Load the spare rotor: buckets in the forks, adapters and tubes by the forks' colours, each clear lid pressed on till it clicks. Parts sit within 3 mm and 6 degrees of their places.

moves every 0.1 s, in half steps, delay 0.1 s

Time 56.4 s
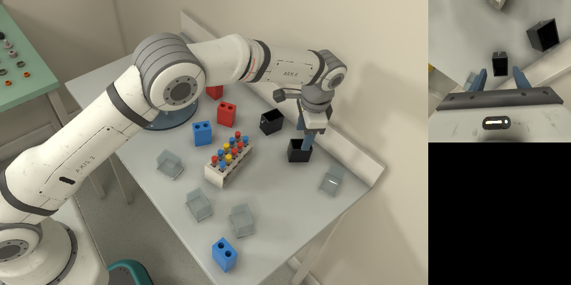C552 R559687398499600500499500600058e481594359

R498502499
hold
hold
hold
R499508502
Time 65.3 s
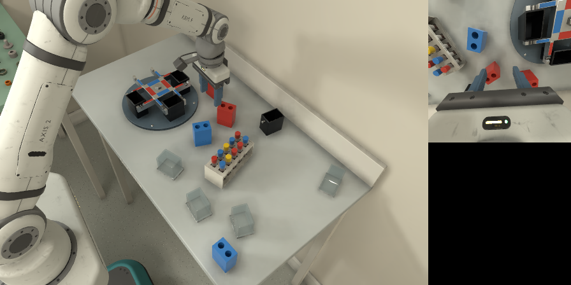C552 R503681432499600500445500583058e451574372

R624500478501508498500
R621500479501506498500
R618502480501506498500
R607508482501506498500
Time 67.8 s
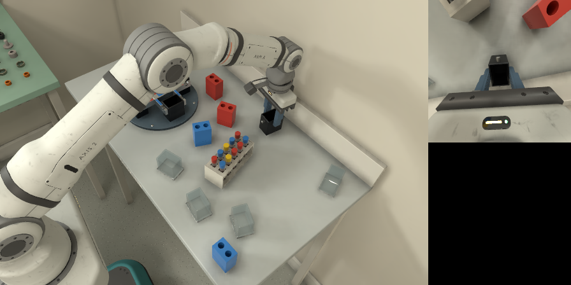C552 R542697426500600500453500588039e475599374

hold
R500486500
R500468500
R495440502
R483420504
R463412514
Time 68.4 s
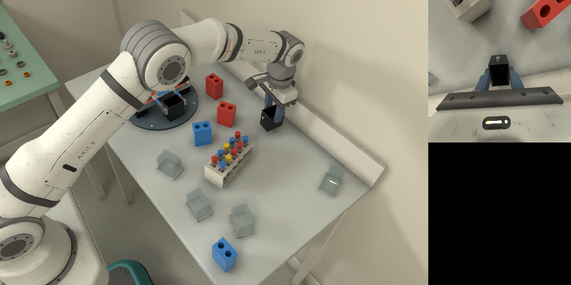C552 R541689426500600500453500588039e472594373

R440418524500498500500
R413440538500496500500
R393466547500494500500
R380486553500494500500
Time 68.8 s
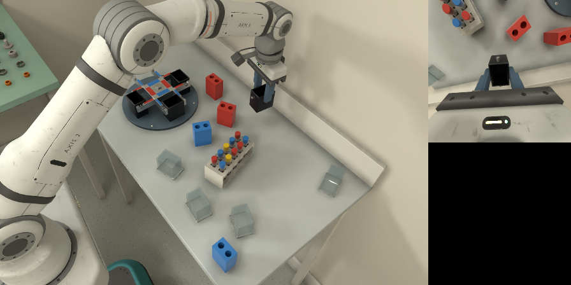C552 R527674432500600500451500587039e461582373

R375494556500494500500
R375496556499494502500
R375496556499494502500
R375496554499494502500
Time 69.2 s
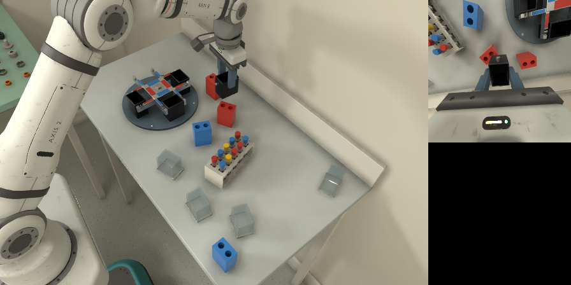C552 R502673444500600500447500585039e447576377

R375496554500494500500
R377496554502494501500
R376496556502494501500
R375496554500494500500
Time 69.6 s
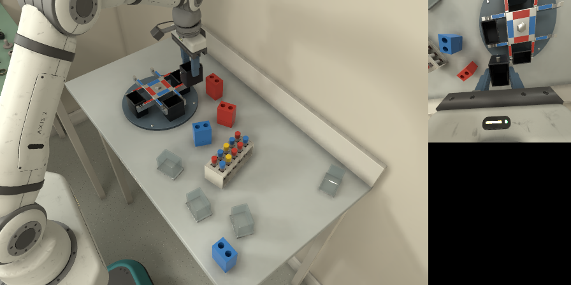C552 R476673455500600500444500583039e435573381

R377496554500494500500
R387502550
R400508544499496502500
R431520530
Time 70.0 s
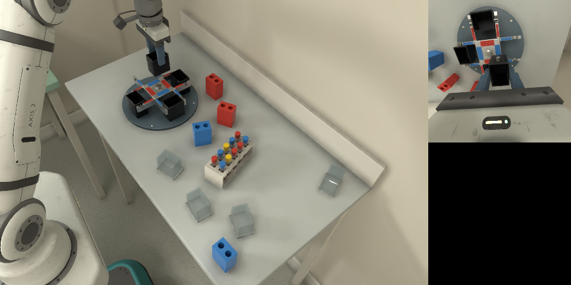C552 R452673466501600500441501581039e425574386

R460526517
R485524507502498501500
R495514502
R500506500
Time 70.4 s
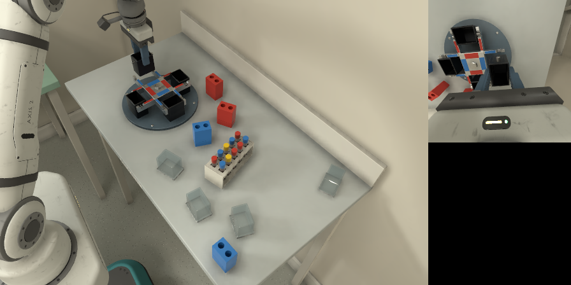C552 R444678469500600500439500579039e423576389

hold
hold
R500500500
hold
hold
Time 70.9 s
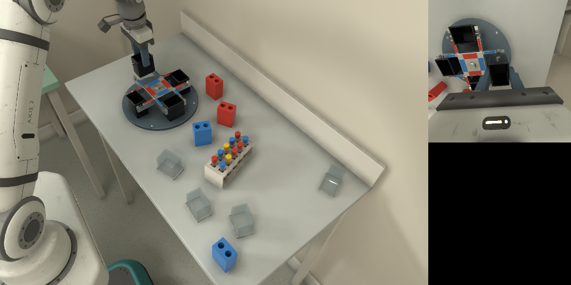C552 R444678469500600500439500579039e423576389

hold
R501502498
R499506497
R498510499
R498510499
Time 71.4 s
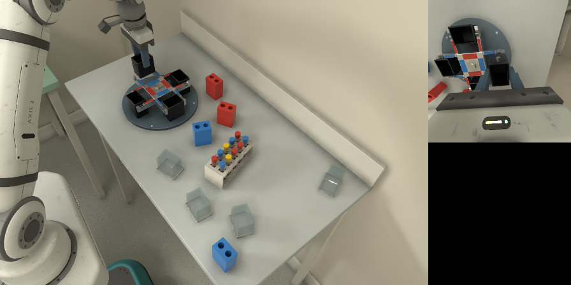C552 R444679469500600500439500579039e423577390

R500510500
R500510500
R500506500
hold
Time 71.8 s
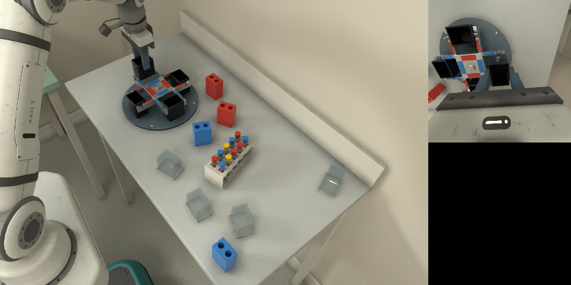C552 R444682469500600500439500579039e423577390

hold
R500506500
R500518500
R500534500
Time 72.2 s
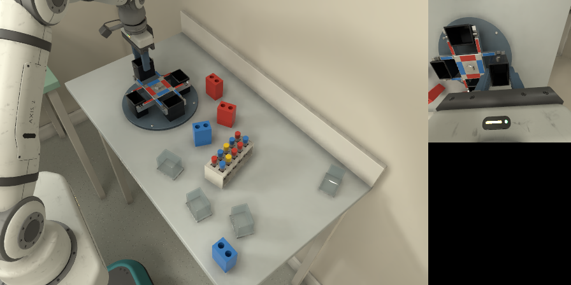C552 R444684469500600500439500579039e423578391

R500544500
R500546500
R500542500
R500526500
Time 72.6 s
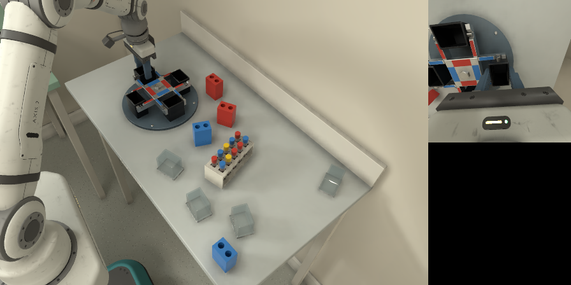C552 R444693469500600500439500579039e424582394

R501514498500500500511
hold
hold
hold
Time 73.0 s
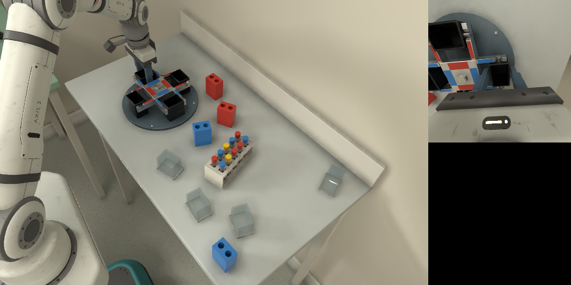C552 R444695469500600500439500579050e424583395

hold
hold
R500486500
R501470498
R514446492500506500500
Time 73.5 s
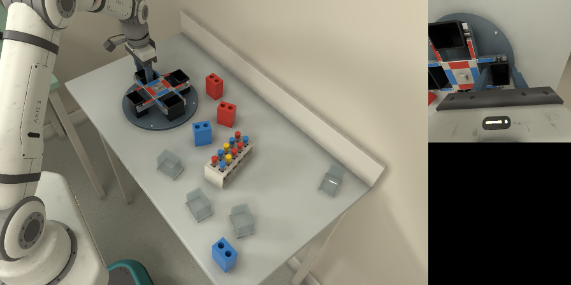C552 R444692469500600500439500579050e424581394

R533436480500516500500
R566446461500532500500
R594470443500546500500
R614486434499554502500
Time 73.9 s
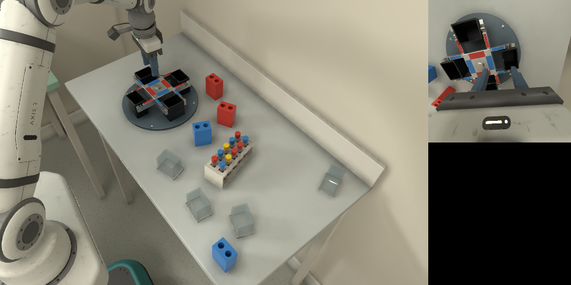C552 R456682462500600500457500590050e429575386

R620492432499558502500
R622494430500560500500
R621494428499558497500
R621494428498558499500
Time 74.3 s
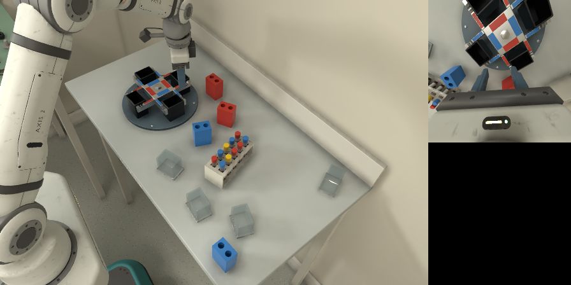C552 R481680447500600500497500600050e440573379

R618496431500558500500
R611502437500554500500
R598508445501546498500
R565522462499530497500
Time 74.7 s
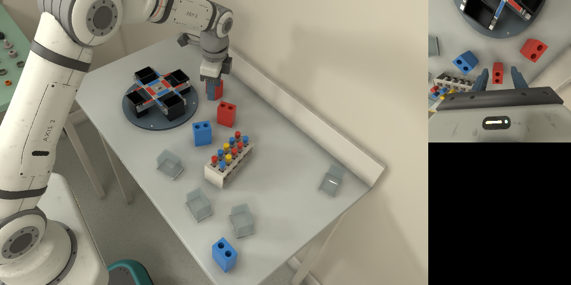C552 R504681434499600500535500594050e451575373

R534532478498516499500
R511526493
R503512499
R500502500501500498500
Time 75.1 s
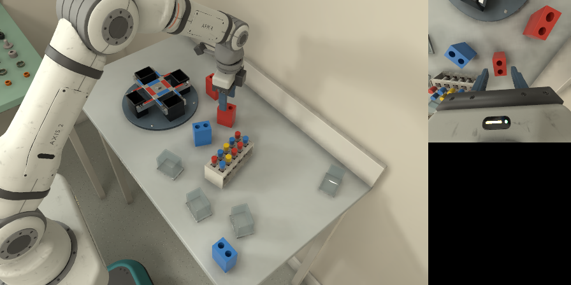C552 R509685431500600500542500591050e454578373

hold
hold
R500506500
R500514500
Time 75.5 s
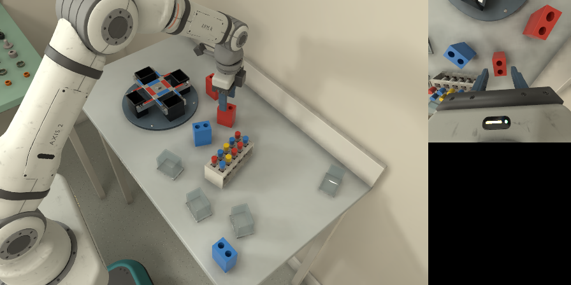C552 R509686431500600500542500591050e454578374

R500524500
R499530502500498500500
R498528499
R500520500500500500473
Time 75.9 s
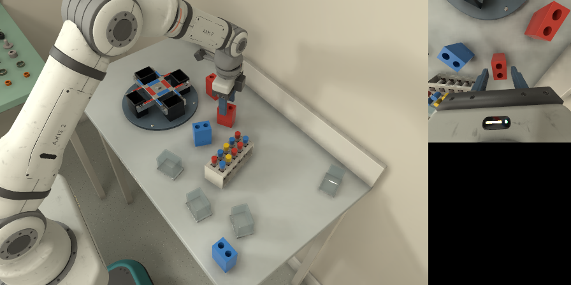C552 R508691432500600500541500591050e456580375

hold
R500500500
hold
hold
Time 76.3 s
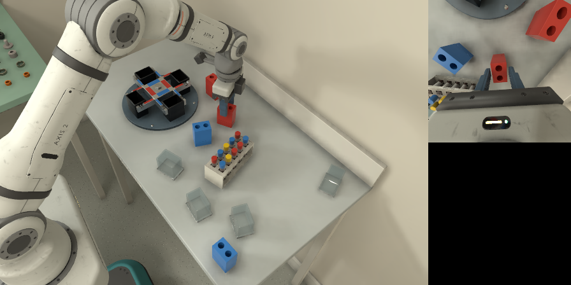C552 R508692432500600500542500591033e456581375

R500498500
hold
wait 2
R498486499
R498470499
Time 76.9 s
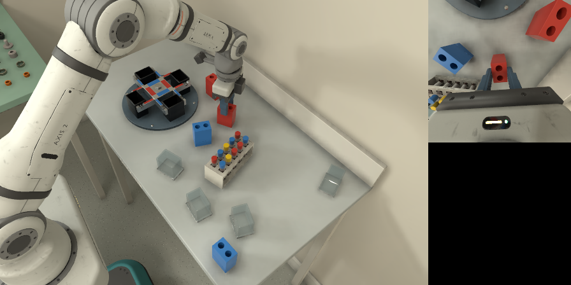C552 R508692432500600500542500591032e456580375

R495442502
R488422508500504500500
R474412524500510500500
R455416541500518500500
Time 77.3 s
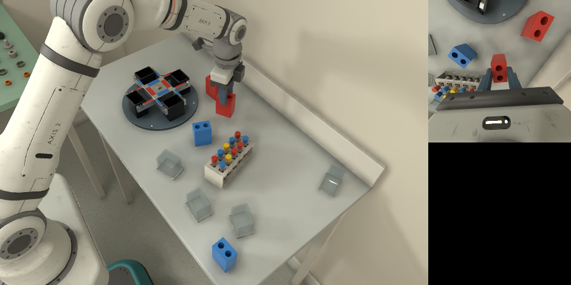C552 R506677434500600500545500590032e451575372

R432438562499526502500
R415460579500532500500
R405480588500536500500
R402488590502536501500
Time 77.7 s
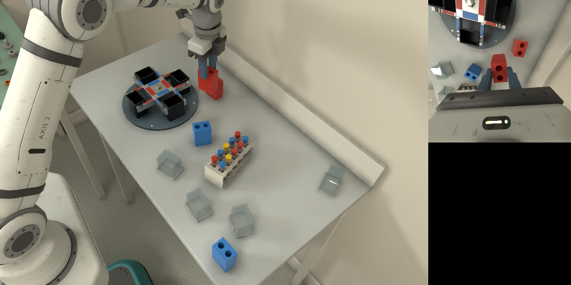C552 R490668449501600499563500578032e442573377

R409496583502534501500
R420504572502530501500
R444516552499522502500
R467526530499514502500
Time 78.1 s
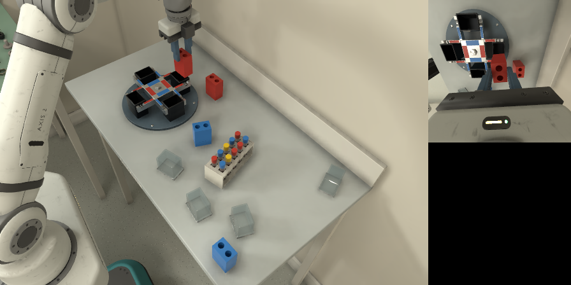C552 R474669464500600500578500563032e436577385

R487524512
R497514503
R501504498
R501502498
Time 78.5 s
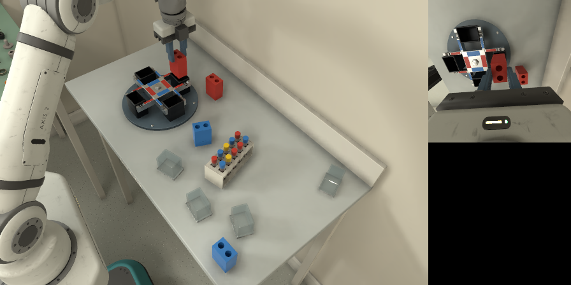C552 R472672465500600500579500561032e436579387

hold
R500500500
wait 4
R499502502
R501508503
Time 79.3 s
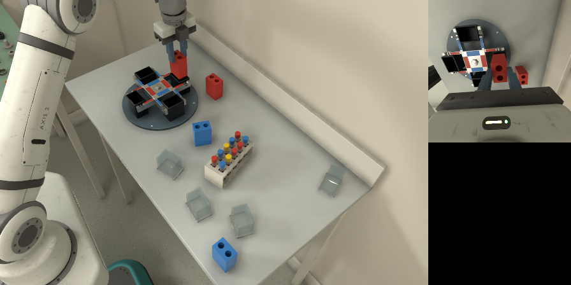C552 R472673466500600500579500561032e436579387

R501510503
R500510500
R500510500
R498510499
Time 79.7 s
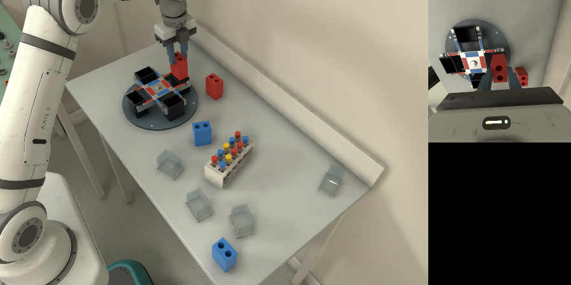C552 R472675466500600500579500561032e436580388

R500506500
hold
hold
R500508500
R500520500
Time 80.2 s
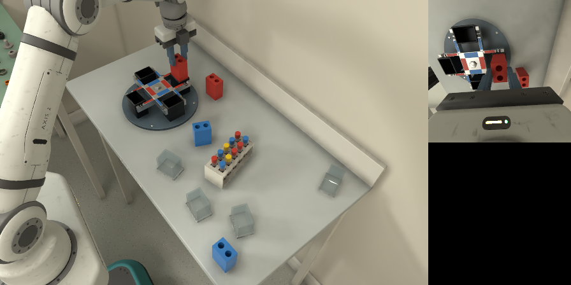C552 R472676466500600500579500561032e436580389

R500536500
R500546500
R501548498503500499500
R501540498
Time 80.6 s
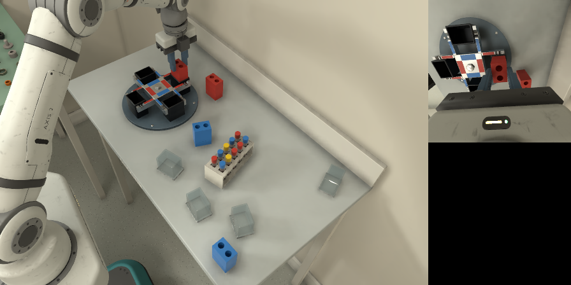C552 R472684466500600499579501561032e437583391

R501524498
R500514500500500500511
hold
hold
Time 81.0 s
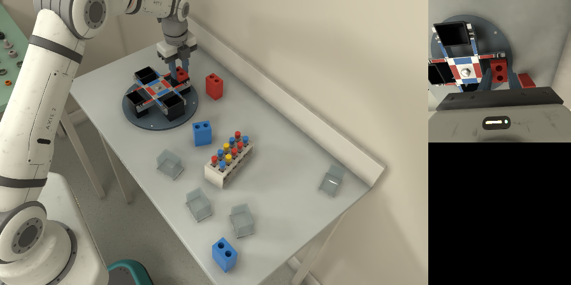C552 R472689466500600501579500561032e438584392

hold
hold
hold
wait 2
R500488500
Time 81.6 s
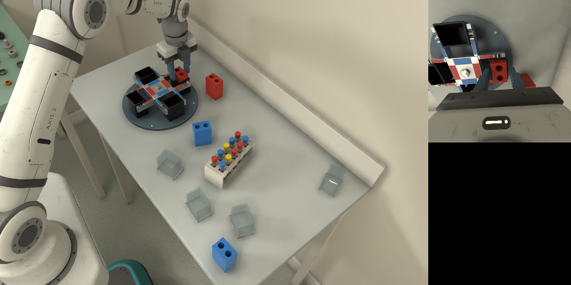C552 R472689466500600501579499561043e438584392

R503476499500500500508
R516458497
R534448494
R570458490500496500500
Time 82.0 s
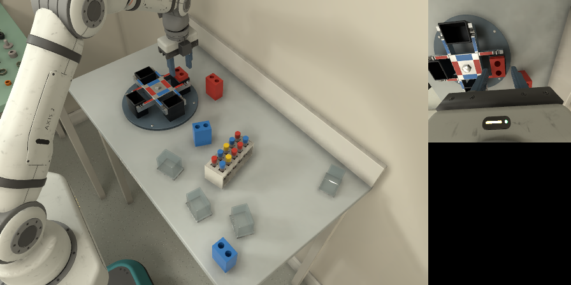C552 R476682465500600501579499561051e439582389

R599480486500494500500
R608504485498492499500
R597516487498494499500
R561526491500496500500
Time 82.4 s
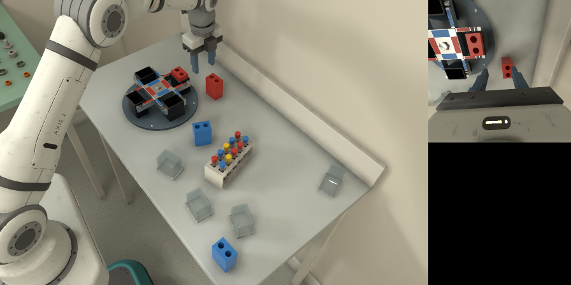C552 R496681462500600500576500565051e449589389

R529534496
R507526498
hold
hold
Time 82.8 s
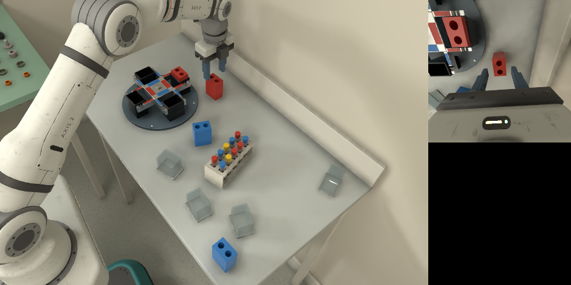C552 R500685462500600500576500565051e451592390

R500500500
hold
hold
R498504499
R500512500
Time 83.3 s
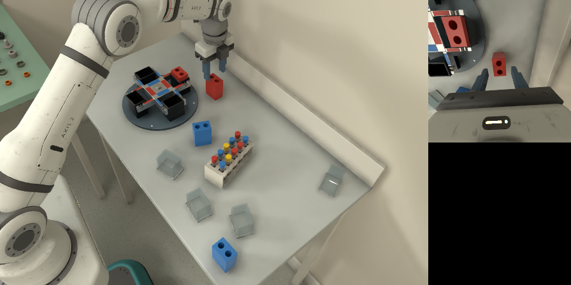C552 R500686462500600500576500565051e451592390

R500524500
R500532500
R500528500
R500518500500500500472
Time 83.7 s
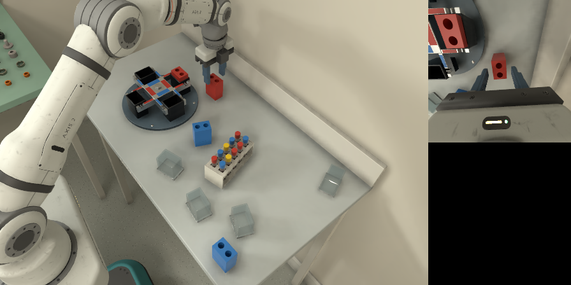C552 R500691462500600500576500565051e452594391

hold
R500500500
hold
hold
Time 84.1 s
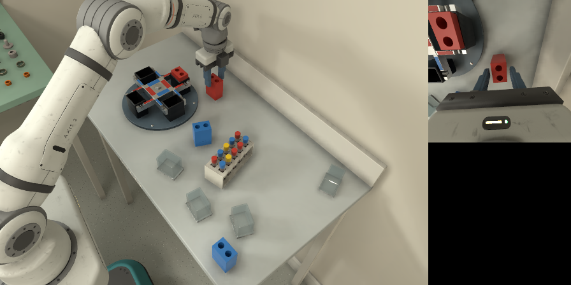C552 R500692462500600500576500565035e452595391

hold
hold
hold
R498488499
R498472499
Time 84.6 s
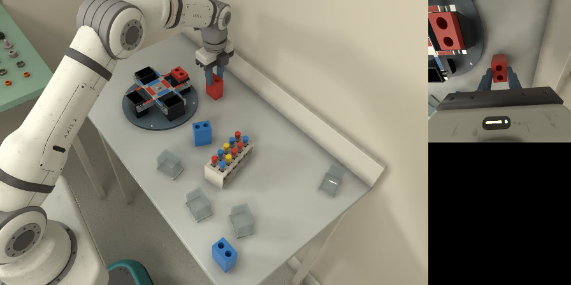C552 R500692462500600500576500565032e452594391

R498446499
R500426500
R500414500
R493414497
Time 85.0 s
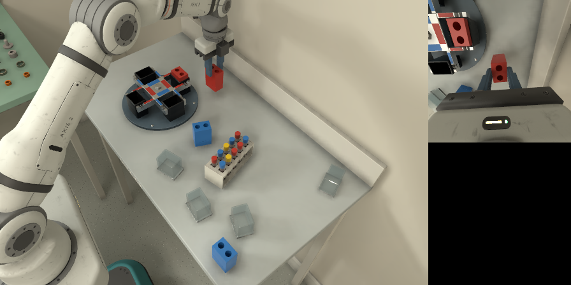C552 R500678462500600500576500565032e450589389

R463428486500502500500
R428446475
R398470464498502499500
R384486461498504499500
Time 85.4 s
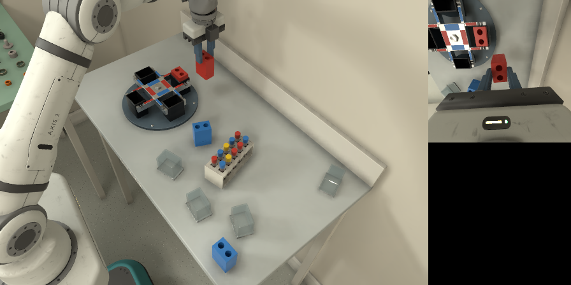C552 R487667458501600500577499564032e442577382

R379496459499504502500
R377496458
R378498456499504502500
R379500457
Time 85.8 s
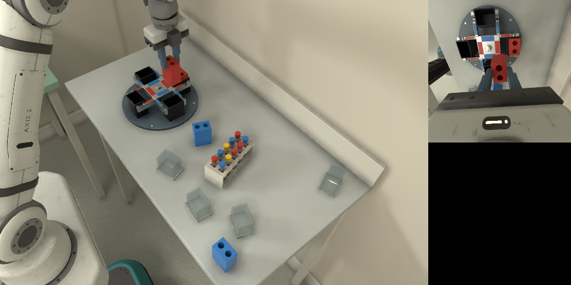C552 R462666449500600500578500562032e428565373

R388504462
R403510468500502500500
R434520477
R464528487499502502500
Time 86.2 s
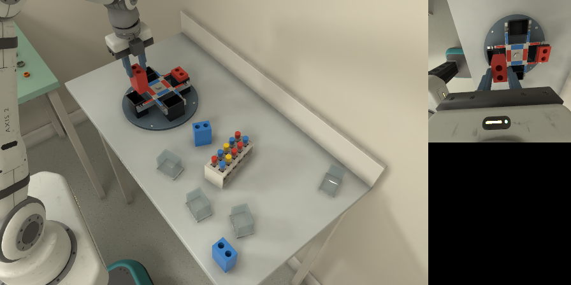C552 R442668442501600500579499561032e419559367

R487524495
R496516500
R500506500
R500502500
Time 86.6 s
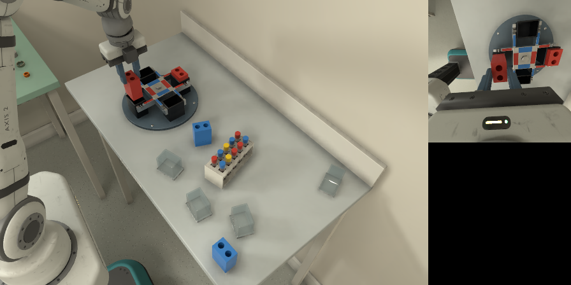C552 R440672442500600500580500561032e419560368

hold
R500500500
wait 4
R501502498
R501508496
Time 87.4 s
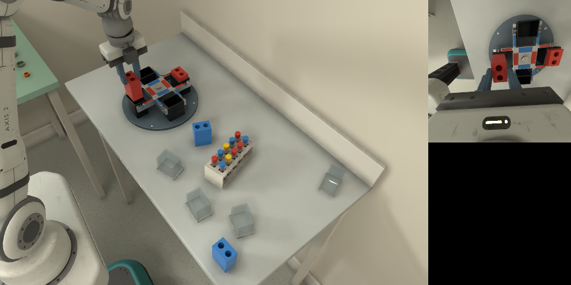C552 R440672442500600500580500561032e419560368

R501510498
R500510500
R500510500
R501510498
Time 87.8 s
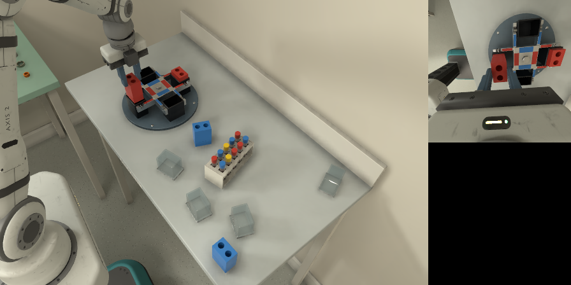C552 R440675441500600500580500561032e419561369

R501506498
R500502500
hold
hold
R500508500
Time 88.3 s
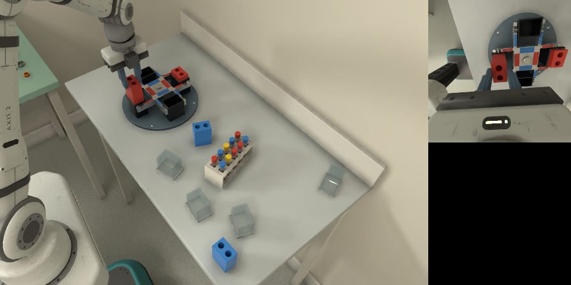C552 R441676441500600500580500561032e419561370

R500518500
R500534500
R500546500
R500548500
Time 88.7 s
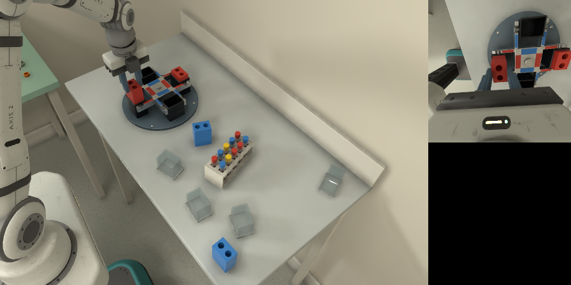C552 R441682441500600500580500561032e420563373

R500540500
R498524499
R498514499501500498511
hold
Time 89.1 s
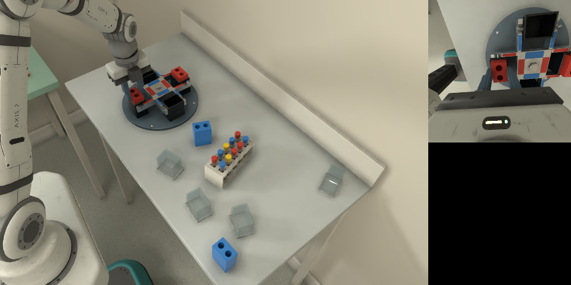C552 R440689441500600500580500561034e421565376

R500500500500500500500
hold
hold
hold
